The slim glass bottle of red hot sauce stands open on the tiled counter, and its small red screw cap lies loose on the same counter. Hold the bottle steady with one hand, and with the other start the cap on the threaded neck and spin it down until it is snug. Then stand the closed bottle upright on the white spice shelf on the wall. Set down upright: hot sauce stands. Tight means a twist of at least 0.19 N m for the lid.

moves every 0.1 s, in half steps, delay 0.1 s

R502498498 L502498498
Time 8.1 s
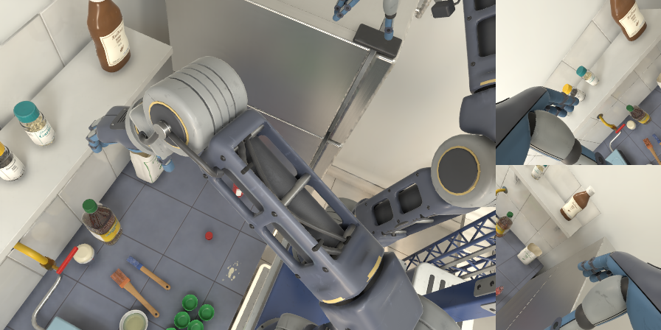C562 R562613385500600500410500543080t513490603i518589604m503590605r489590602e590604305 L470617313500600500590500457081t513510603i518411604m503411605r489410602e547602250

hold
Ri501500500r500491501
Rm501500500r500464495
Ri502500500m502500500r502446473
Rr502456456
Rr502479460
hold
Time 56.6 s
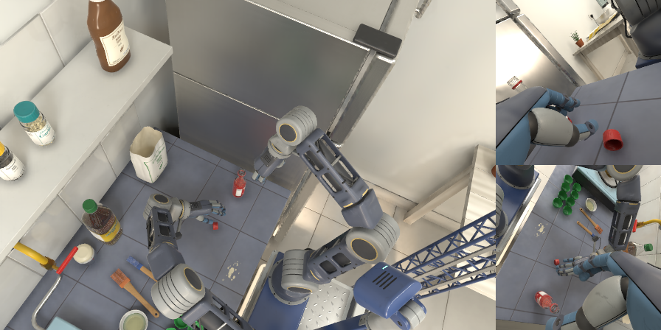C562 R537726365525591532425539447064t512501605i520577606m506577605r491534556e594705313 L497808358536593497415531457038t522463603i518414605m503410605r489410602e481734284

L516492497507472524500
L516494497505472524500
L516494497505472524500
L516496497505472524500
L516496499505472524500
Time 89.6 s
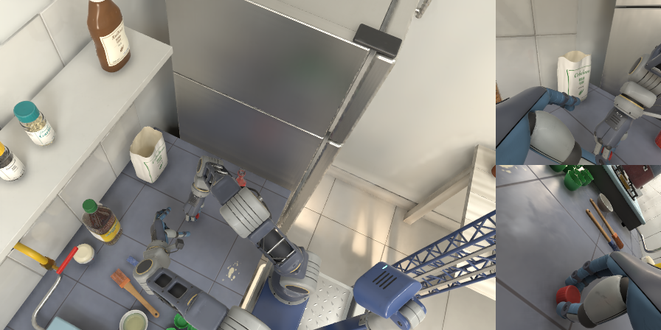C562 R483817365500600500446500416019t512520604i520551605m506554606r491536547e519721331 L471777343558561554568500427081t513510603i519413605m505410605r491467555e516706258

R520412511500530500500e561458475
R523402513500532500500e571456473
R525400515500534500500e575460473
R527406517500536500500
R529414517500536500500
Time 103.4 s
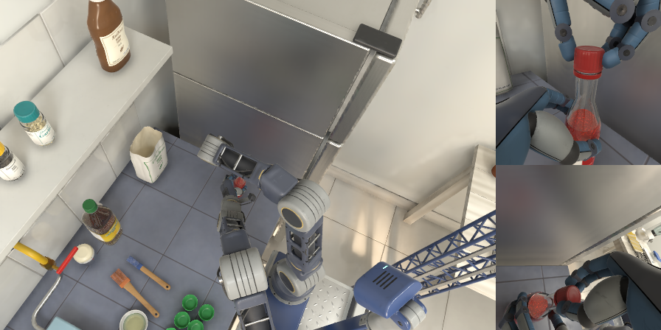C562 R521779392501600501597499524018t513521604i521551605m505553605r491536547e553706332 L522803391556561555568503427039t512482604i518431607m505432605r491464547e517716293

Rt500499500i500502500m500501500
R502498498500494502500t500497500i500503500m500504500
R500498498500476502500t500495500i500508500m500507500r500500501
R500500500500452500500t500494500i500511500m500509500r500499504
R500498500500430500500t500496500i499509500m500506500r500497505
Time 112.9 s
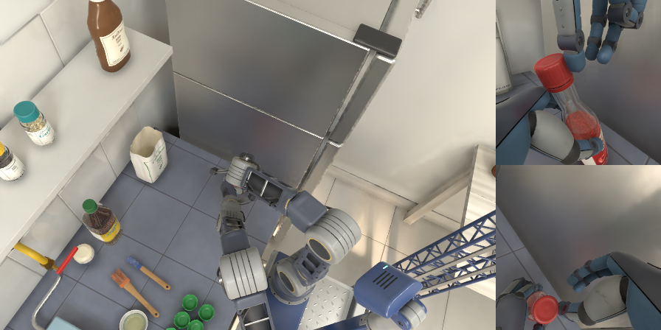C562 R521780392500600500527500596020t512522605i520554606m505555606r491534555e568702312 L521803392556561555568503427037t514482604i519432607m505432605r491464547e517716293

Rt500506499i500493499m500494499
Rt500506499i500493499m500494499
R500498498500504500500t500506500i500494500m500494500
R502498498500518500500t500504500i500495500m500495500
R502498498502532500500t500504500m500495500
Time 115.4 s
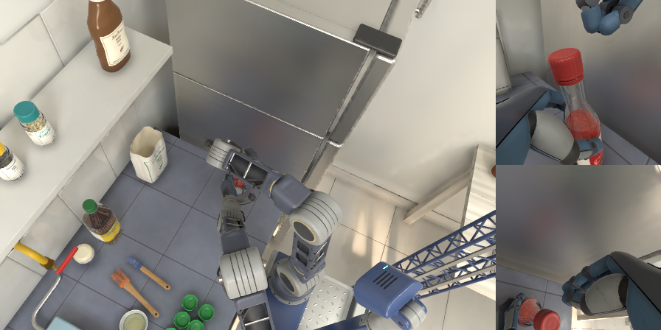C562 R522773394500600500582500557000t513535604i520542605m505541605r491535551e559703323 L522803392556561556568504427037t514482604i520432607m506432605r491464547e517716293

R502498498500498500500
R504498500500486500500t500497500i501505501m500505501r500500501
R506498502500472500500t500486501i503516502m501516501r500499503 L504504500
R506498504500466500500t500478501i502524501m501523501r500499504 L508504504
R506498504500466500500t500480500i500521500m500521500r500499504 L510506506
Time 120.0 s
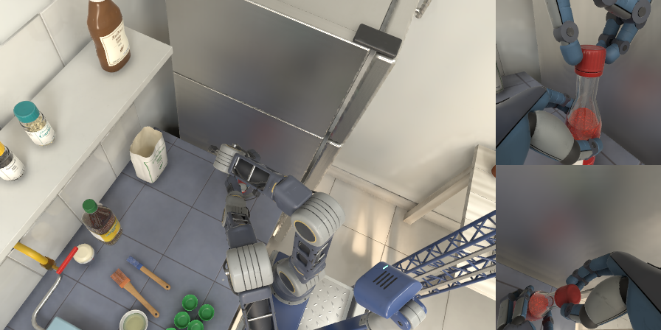C562 R525779397500600501576500565018t507522604i520553605m507555605r492534550e560703322 L525803396556561556568504427038t514483604i520432607m506432605r491464547e521717296

Rt513528489i498489496m497483492r500501498
hold
R502500498500504500500
R502500498500518500500
R502498498500534500500t513528488r500501499
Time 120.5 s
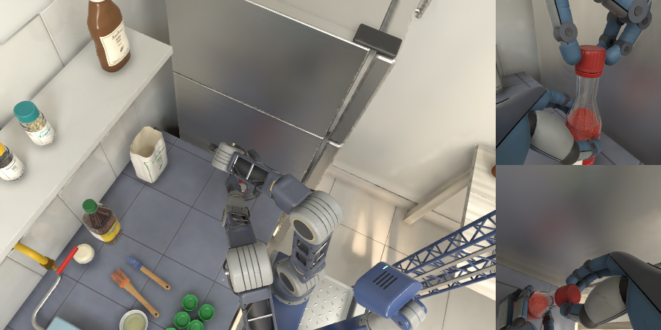C562 R525779397500600500578500562018t508522604i521553605m505555605r492535548e559704324 L526803396557561555568504427038t513483604i519432607m506432605r491464547e521717296

R502498498500544500500e485508535
R502500496500544500500t514528488
R502500498500528500500
Lt500476493
Rt515528488i497488495
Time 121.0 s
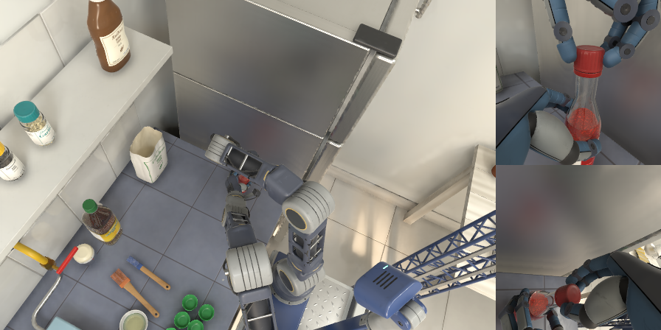C562 R525779397501600500593499537018t508523604i521553605m505555605r491536547e556705330 L526803396557561555568504426038t512482604i520431607m507431605r491464547e521717296

hold
R502498496500506502500t516529488
R502498496500522502500
R502498498500536500500
R500498498500528500500 Lt502476493
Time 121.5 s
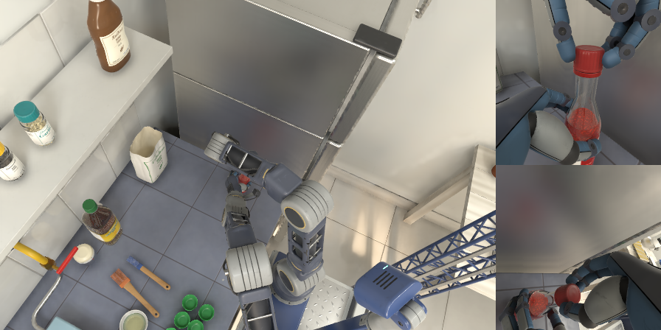C562 R525779396500600500597500524018t509522604i521553604m505555605r491536547e554706333 L526803396557561555567504426038t512482604i520431607m507431605r491464547e521717296

Rt517529488
R502498498
hold
Rt513522492i497489496m500487494
R502498498500494500500t505508498i499496499m500496498
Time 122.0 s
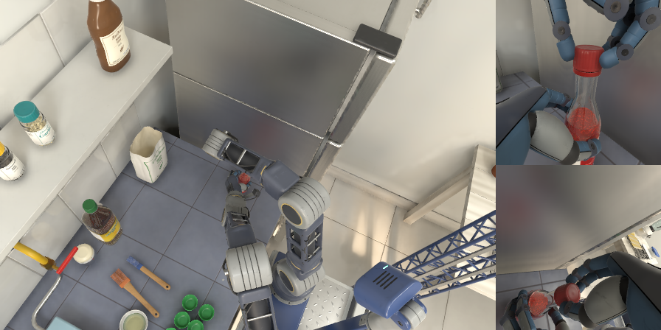C562 R525779396500600500598500520018t509523604i521553605m505554605r491536547e554706334 L526803396557561555567504426038t512482604i520431607m507431605r491464547e521717297

R502498498500486500500t500499500i500501500m500501500
R502498498500484500500t500497500i500503500m500503500
R502494498500486500500t501495500i500505500m500505500
R502476498500492502500t503484500i500517500m500516500r500499504
R502456498t503486500i498518500r500498505
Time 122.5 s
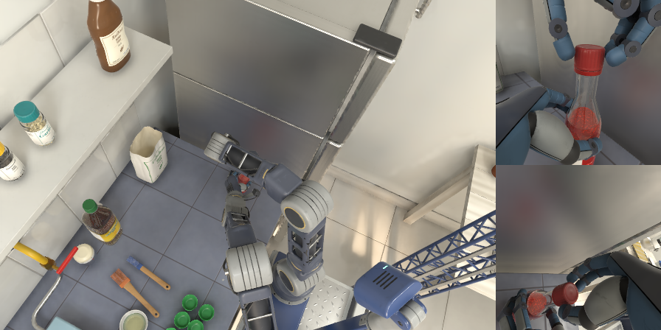C562 R525777396500600500595500532032t509516604i522560605m505562605r492536547e556705330 L525804396556561556568504427038t513482604i519431607m506431605r491464547e521718297

R502452500500500500500t503490500i498511500r500498507
R500460500t502497500
R500476498r500500504
hold
hold
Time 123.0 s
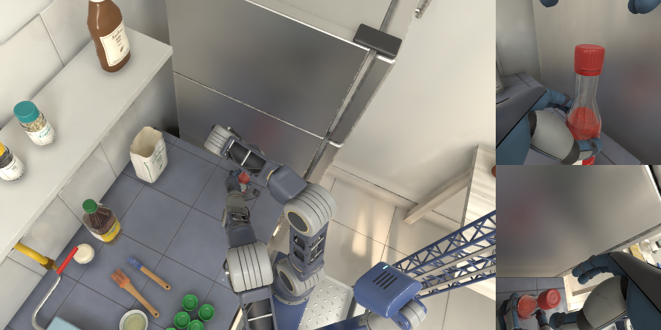C562 R525769396500600500595500532053t512506604i520572605m505572605r492534555e557705329 L525804396556561556568504427038t513482604i519431607m506431605r491464547e521717297

Rt500501500
hold
hold
R502498500
R502492500e502494502 L502498498e508494506
R502484498e502484502 L502490498e508486506
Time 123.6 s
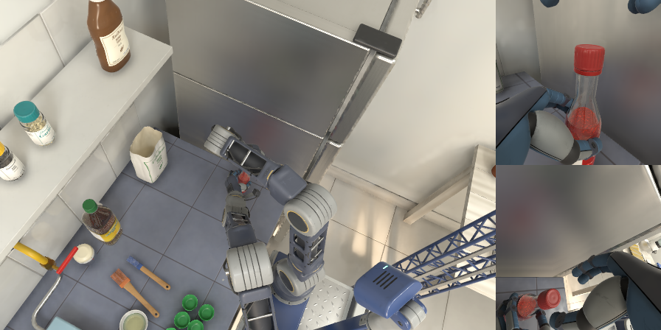C562 R525769396500600500595500532052t512507604i520572605m505572605r492534555e557705329 L525804396556561556568504427038t514482604i519431607m506431605r491464547e521717297

R502476498e500476500 L502480500e502478504
R502470498e498470500 L500468500t503476493e500472502
R500462498e500464500 L500460500e500464500
R500456498e500460500 L500452498e500458496
R502450498e500458500 L500446498e500454494
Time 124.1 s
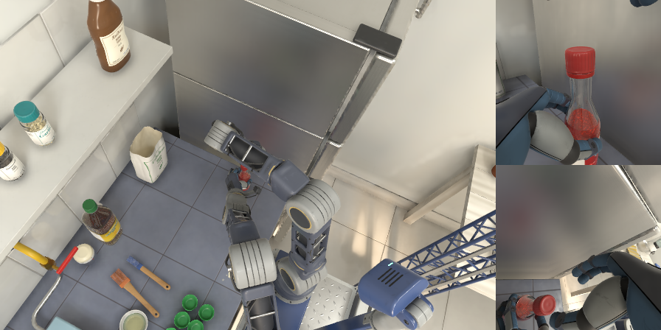C562 R525762396500600500595500532052t512507604i520572605m505572605r492534555e557698329 L525798396556561555568503427038t514482604i519431607m505432605r491464547e522711297

R502446498e500458498 L500444498e500454494
R502454498e500458500 L500452500e500458498
R500458498e500460502 L502456498t500477493e500458500
R500458500e500460502 L502456498e500458500
R502456500e500460500 L500456498e500458500
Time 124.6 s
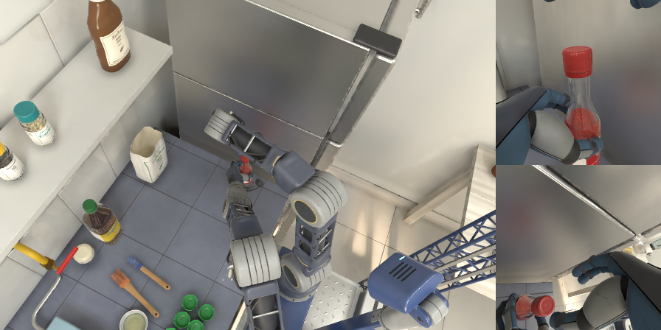C562 R525750396500600500595500532052t512507604i520572605m505572605r492534555e557686329 L525785396556561555568503427038t514482604i519431607m505432605r491464547e522699296

R502460498e500460500 L500458498e498460502
R502458498e500458500 L502458498e498460500
R502456498e500458500 L502456498e500458500
R500458498e500458500 L500456498e500458500
R500456498e500458500 L500454498e500458500
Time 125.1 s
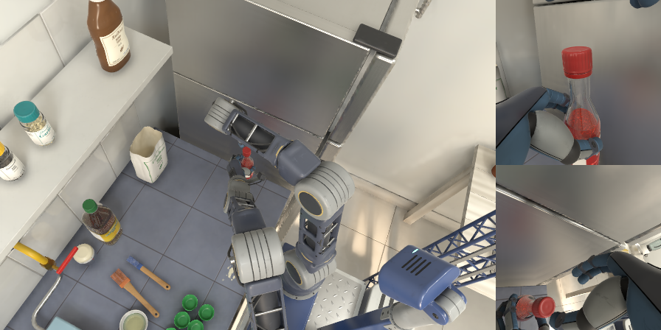C562 R525738396500600500595500532052t512507604i520572605m505572605r492534555e557675328 L525773396556561555568503427038t514482604i519431607m505432605r491464547e522687296

R502458498e500458500 L500456500e498458500
R502456498e500458500 L502454500e500458500
R502458498e500458500 L502456498t499477493e500458500
R502458498e500458502 L502458498e500460500
R502456498e500460500 L500456498e500460500
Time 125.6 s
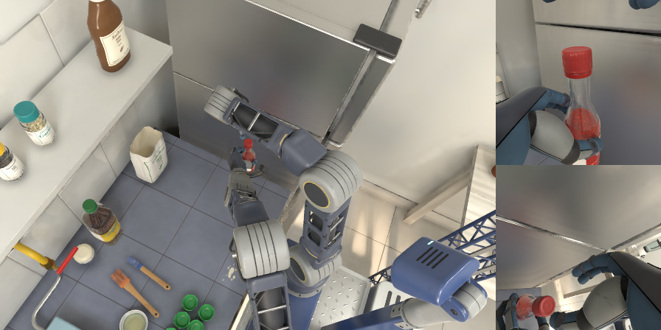C562 R525727396500600500595500532052t512507604i520572605m505572605r492534555e557664329 L525762396556561555568503427038t514482604i519431607m505432605r491464547e522676296

R502456498e498460500 L500456498e500460498
R500460498e498460500 L502458498e498460500
R500458498e500460502 L502458498e498460500
R502458498e500460502 L500458498e500460500
R502458498e500460500 L500456498e500460500
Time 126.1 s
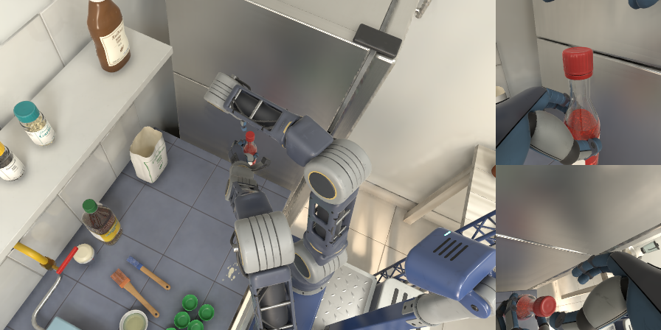C562 R525715396500600500595500532052t512507604i520572605m505572605r492534555e557653329 L525751396556561555568503427038t513482604i519431607m505431605r491464547e522665296

R502460498e500460500 L502458498e500460500
R502460498e500460502 L502458498e500460500
R502460498e500460502 L502460498e500460500
R502458498e498460500 L500456498e498460500
R502456498e498460500 L500456498e498458498
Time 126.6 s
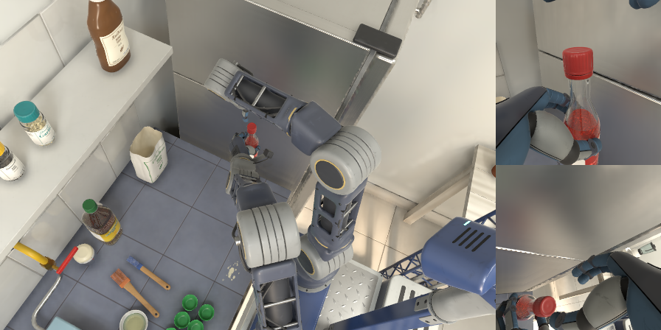C562 R525705396500600500595500532052t512507604i520572605m505572605r492534555e557642329 L525740396556561555568503427038t513482604i519431607m505431605r491464547e522654296

R500456498e500460500 L502456498e500458500
R502458498e500460502 L502458498e500460500
R502460498e500460502 L502458498e500460500
R502460498e500460500 L500458498e500460500
R502462498e498460502 L502460498e498460502
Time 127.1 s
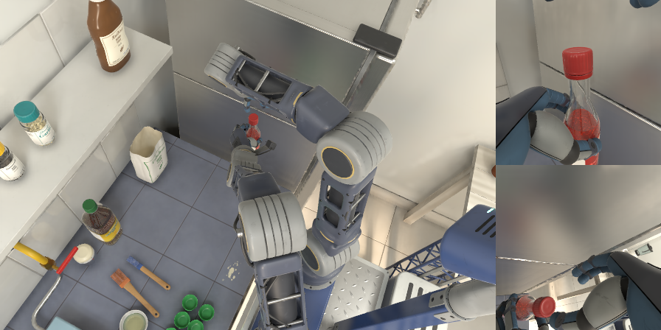C562 R525693396500600500595500532052t512507604i520572605m505572605r492534555e557630329 L525729396556561555568503427038t513482604i519431607m505431605r491464547e522643296

R502468498e498460502 L502466498e498464506
R502474498e498466502 L502474498e498470506
R502482498e500480502 L502482498e498482504
R502490498e500492502 Le500492500
L500494498
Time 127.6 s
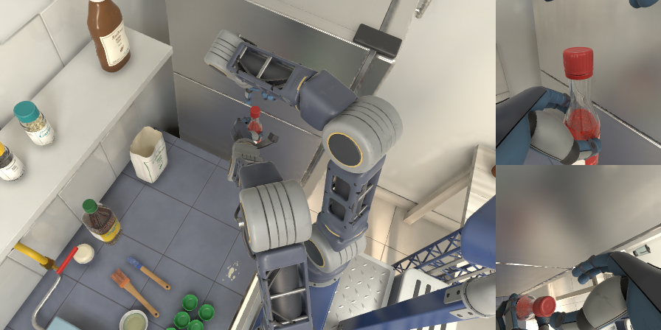C562 R525686396500600500595500532052t512507604i520572605m505572605r492534555e557621329 L525721396556561555568503427038t513482604i519431607m505431605r491464547e522634298

hold
hold
hold
R502494496
R502476496
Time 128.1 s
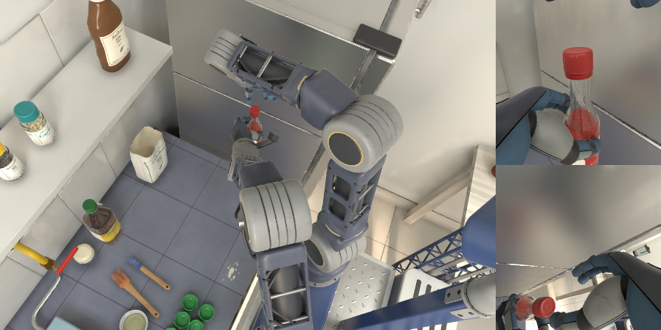C562 R525686397500600500595500532052t512507604i520572605m505572605r492534555e557621329 L525721396556561555568503427038t513482604i519431607m505431605r491464547e522634298

R502458498
R506456498500498502500
R508460494502498504500 L500492496
R512464493502498506500 L490476494
R518468493502496508500 L478458491500498500500
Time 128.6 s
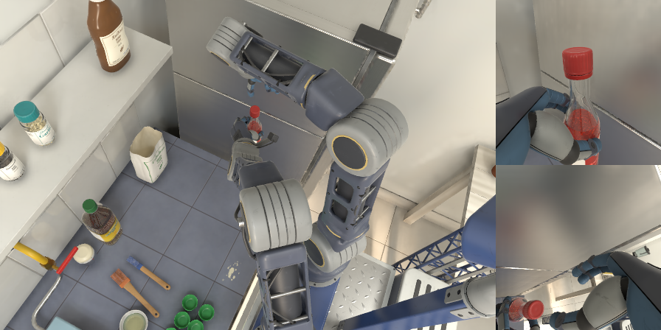C562 R526677396498600501594501533052t512507604i520572605m505572605r492534555e559620326 L525721396556561555568503427038t513482604i519431607m505431605r491464547e522634297

R524468491502494510500 L464442489500496500500
R526468489504494510500 L455430486500492502500
R531468487503494512500 L441424482498486502500
R537468488503494514500 L433422477498482500500
R539470488503494512500 L427422473498476500500
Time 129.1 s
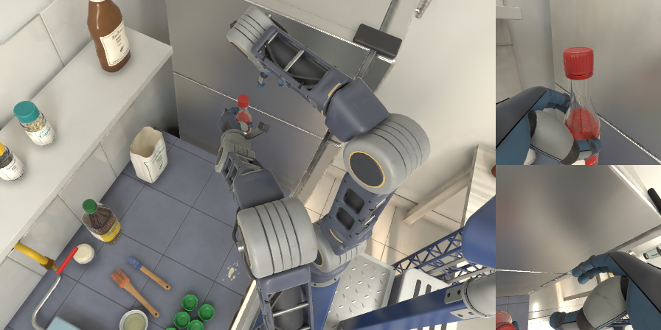C562 R532669394489599502592509538052t512507604i520572605m505572605r492534555e565619317 L514705393552562558573503431038t513482604i519431607m505431605r491464547e521628286

R539472486503494512500 L425424471498472502500
R539474486504496510500 L427424469498468502500
R535478487502496508500 L427424467496466500500
R530482489502496506500 L431424465496464500500
R524486491 L431424463496462502500
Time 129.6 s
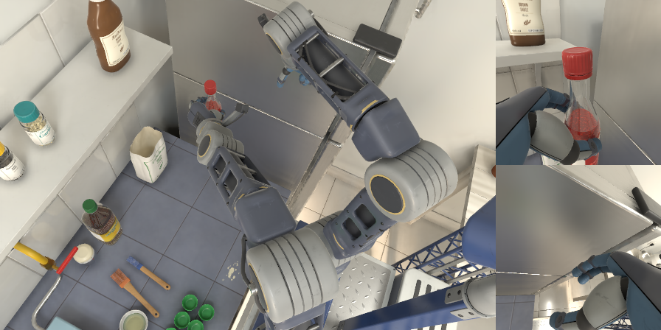C562 R541662391479598504589518542052t512507604i520572605m505572605r492534555e571618307 L493685386535564568588502453038t513482604i519431607m505431605r491464547e525622272

R520490493500500502500 L437424463496462502500
R514494495 L437422463496462502500
L440420461498464502500
L440418461498464502500
L439418463496462502500
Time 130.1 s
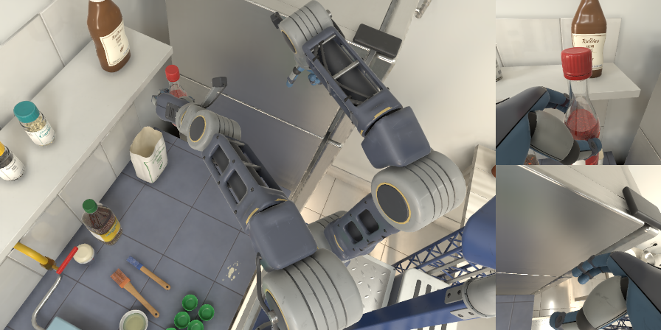C562 R545660390477597504588519543052t512507604i520572605m505572605r492534555e573619303 L474665376509567574599502487038t513482604i519431607m505431605r491464547e530620264

L439418467496462502500
L437420471496464502500
L431426475496468502500
L420448493498474500500e464514545
L413472512498482500500
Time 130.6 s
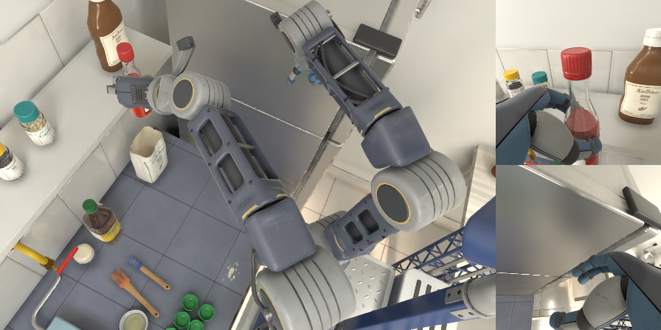C562 R545660390477597504588519543052t512507604i520572605m505572605r492534555e573619304 L455644368483570570598503521038t513482604i519431607m505431605r491464547e527621267

L419492527500492502500
L423500529
L437504527t502477493i499502500
L451508524
L461510518
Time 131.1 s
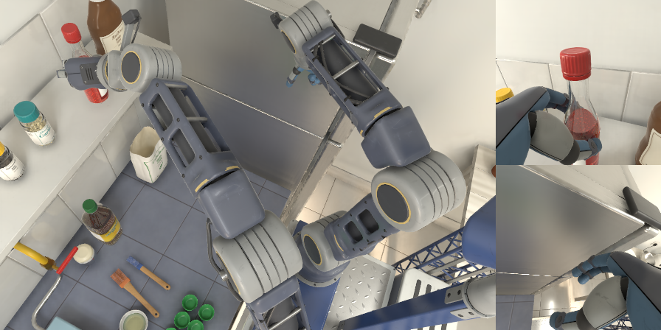C562 R545660390477597504588519543052t512507604i520572605m505572605r492534555e573619303 L433642374477570568596503529038t513482604i519431607m505431605r491464547e513628281

L471510513
L486504505
hold
hold
hold
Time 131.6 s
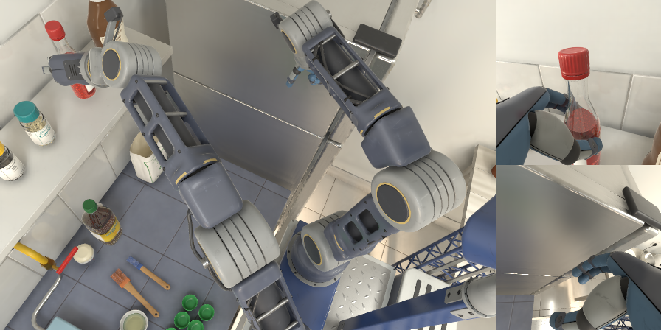C562 R545660390477597504588519543052t512507604i520572605m505572605r492534555e573619303 L426645377477570568596503529038t514482604i519431607m505432605r491464547e507632285

hold
Lt500477493
L504496498
hold
L504496496
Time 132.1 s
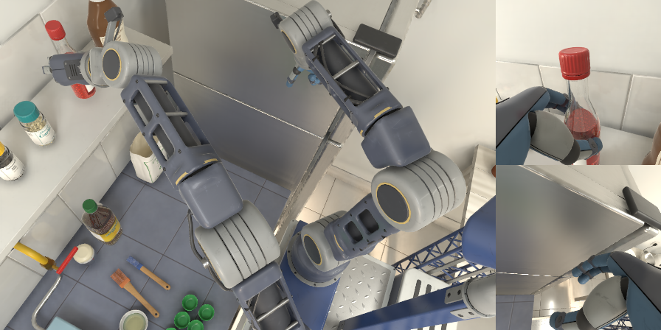C562 R545660390477597504588519543052t512507604i520572605m505572605r492534555e573619303 L426645377477570568596503529038t513482604i519431607m505432605r491464547e508632285

hold
hold
L502498498
L502502498
L502506498498500502500
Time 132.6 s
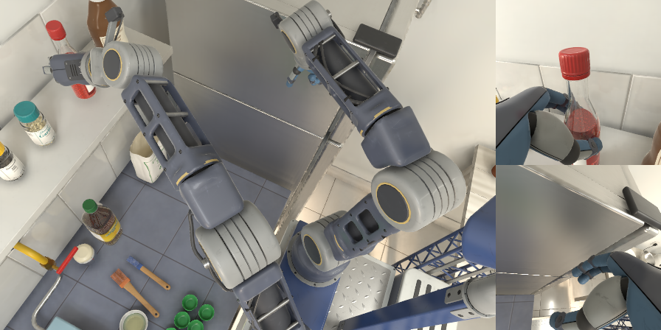C562 R545660390477597504588519543052t512507604i520572605m505572605r492534555e573619303 L427644377477570568596503529038t513482604i519431607m505432605r491464547e508632285

L502508498
L504508498500500502500
L504508498500500504500
L502508498t499477493
L502508498
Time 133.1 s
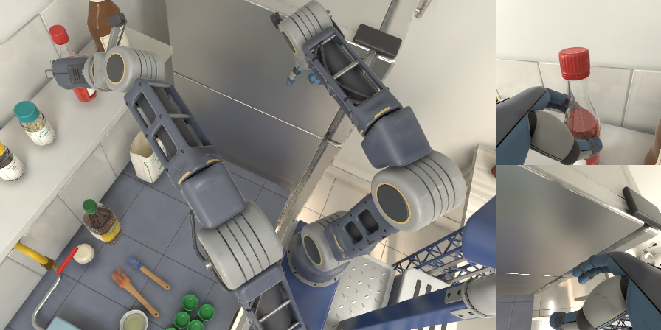C562 R545660390477597504588519543052t512507604i520572605m505572605r492534555e573619303 L427647377476570567596506529038t513482604i519431607m505432605r491464547e509632285

L502508496
L502506496
L502508498
L502508498
L504508498
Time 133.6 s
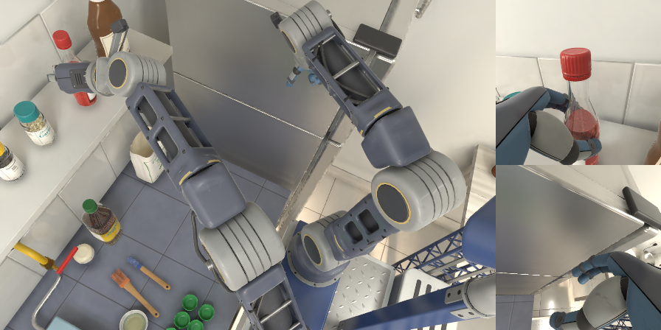C562 R545660390477597504588519543052t512507604i520572605m505572605r492534555e573619303 L426650377476570567596506529038t512482604i519431607m505431605r491464547e509631284

L502512498498500500500
L502496498500500500500
hold
hold
hold
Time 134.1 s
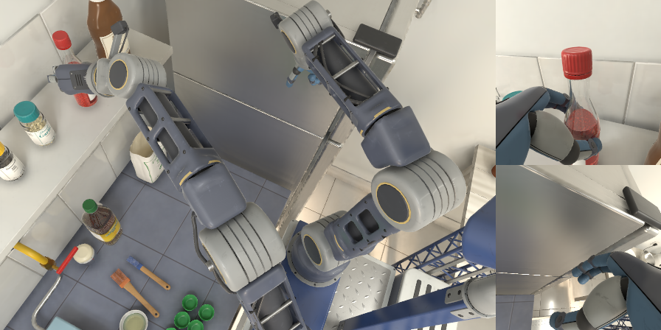C562 R545660390477597504588519543052t512507604i520572605m505572605r492534555e573619304 L426651377475570567596506529038t513482604i519431607m505431605r491464547e509631284

hold
hold
L502498500498500500500t499482495i500502500m500518495
Lt500493499i500501500m500507499
Lt500501500i500499500m500499500
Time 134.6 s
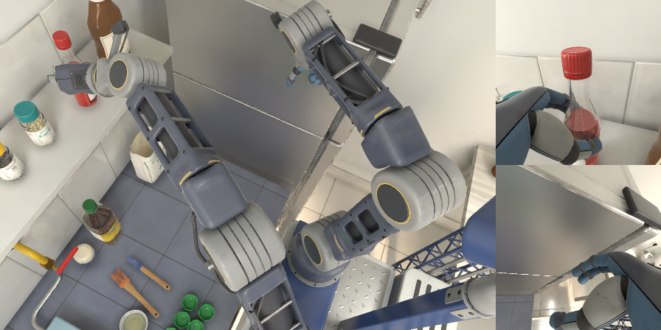C562 R545660390477597504588519543052t512507604i520572605m505572605r492534555e573619303 L426651377475570567596506529038t513482604i519431607m505431605r491464547e509631285

Lt500503500i500497501m500497500
Lt500504500i500496501m500495500
Lt500521500i500488499m500487500r500501503
Lt500519500i501487497r500501504
Lt500514500i501488497m500493500r500501504
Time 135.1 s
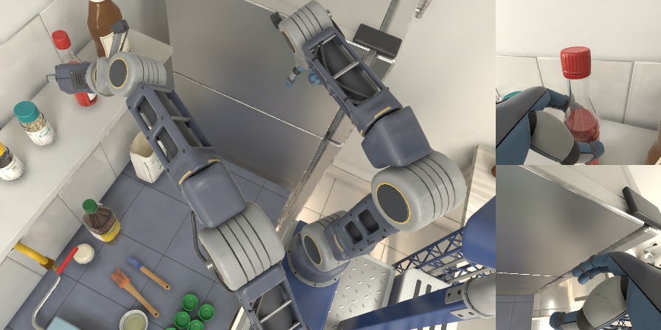C562 R545660390477597504588519543052t512507604i520572605m505572605r492534555e573619303 L426651377475570567596506528052t513489605i519425608m505425606r491464547e509631285

Li501492498r500501505
Lt500501500m500501500r500501504
Li500500499r500501504
Li500504500
Li500505500
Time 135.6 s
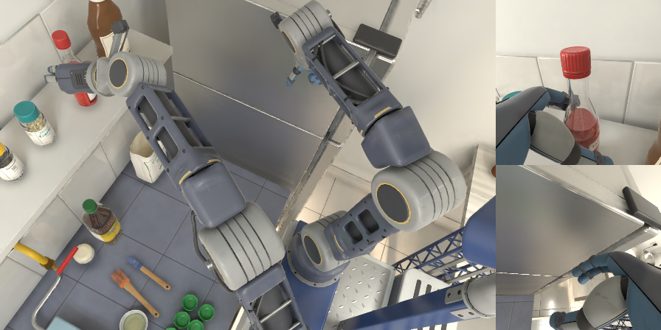C562 R545660390477597504588519543052t512507604i520572605m505572605r492534555e573619303 L426651377475570567596506528075t513503605i520413605m505418606r491466554e509631285

hold
L504496496
L509490484
L513482471
L520474457
L526470447
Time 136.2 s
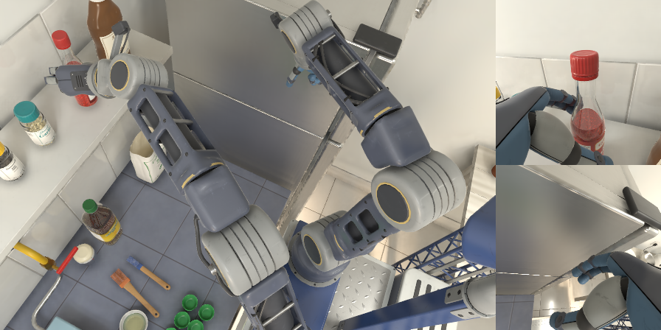C562 R545660390477597504588519543052t512507604i520572605m505572605r492534555e573619303 L428649374475570567596506529072t513503605i520418605m505418606r491466555e511630282

L540468442
L550470442
L554474450
L552478456
L546480464
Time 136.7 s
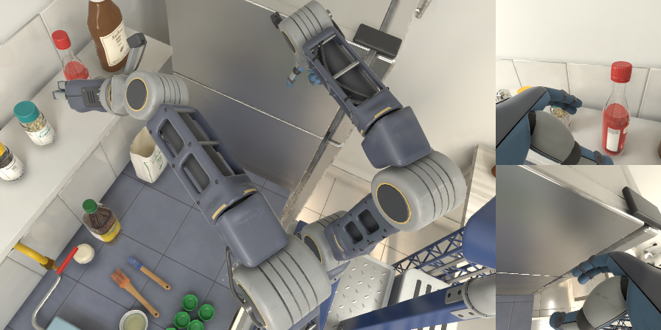C562 R545660390477597504588519543052t512507604i520572605m505572605r492534555e573619303 L438642360475570567596507528072t513503605i520418605m505418606r491466555e523622269

L535484471
L523490483
hold
hold
L502498498
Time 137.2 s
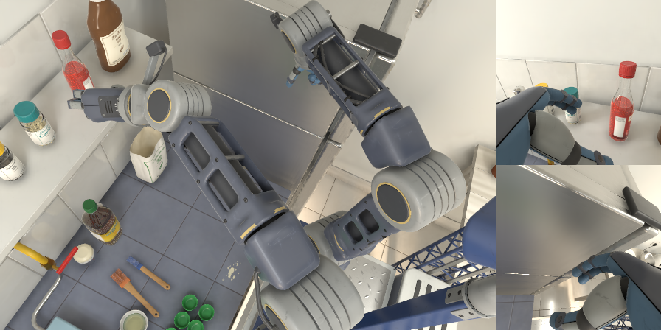C562 R545660390477597504588519543052t512507604i520572605m505572605r492534555e573619304 L446639354475570567596506529072t513503605i520418605m505418606r491466555e530620263

hold
hold
hold
hold
hold
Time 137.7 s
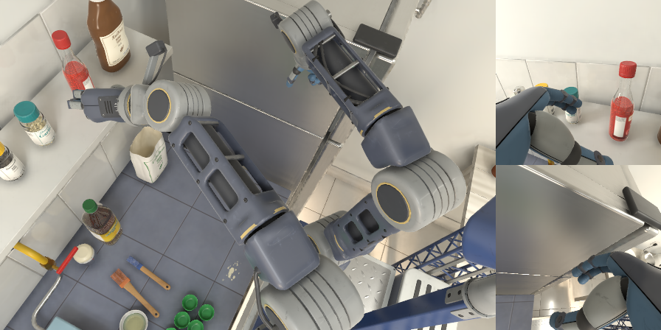C562 R545660390477597504588519543052t512507604i520572605m505572605r492534555e573619304 L446639354475570567596506529072t513503605i520418605m505418606r491466555e530620263

hold
hold
hold
hold
hold
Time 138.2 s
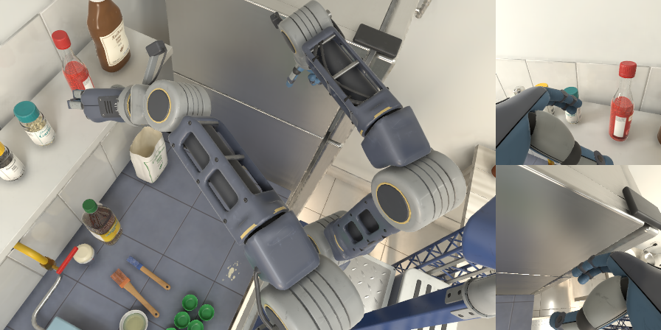C562 R545660390477597504588519543052t512507604i520572605m505572605r492534555e573619303 L446639354475570567596506529072t513503605i520418605m505418606r491466555e530620263

done
